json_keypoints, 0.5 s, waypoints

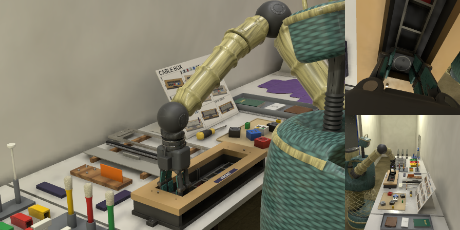R 419 192 50, 0 0 -100, -96 -27 0, 44. Base. Camera -621 964 698, 77 -57 -30, -60 -80 -2
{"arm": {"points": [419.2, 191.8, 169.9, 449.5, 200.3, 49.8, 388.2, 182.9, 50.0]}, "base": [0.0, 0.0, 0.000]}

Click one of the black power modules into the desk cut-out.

{"arm": {"points": [418.9, 191.7, 148.6, 444.3, 198.5, 28.4, 392.1, 183.7, 28.8]}, "base": [0.1, 0.0, 0.000]}
